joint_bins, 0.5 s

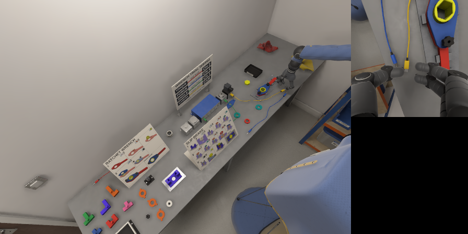R joints 85 63 -113 81 -62 1 113, 729 -641 870, 0 0 -100, 100 -6 0, 22, tips 0 -23 159, 15 22 160, -15 22 160. Torso joints 870. Base. Camera 139 513 2245, 51 -14 -85, -47 -87 -14

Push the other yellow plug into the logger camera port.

125 127 128 127 130 126 130 37 128 128 128 128 128 128 128 128 128 128 128 128 128
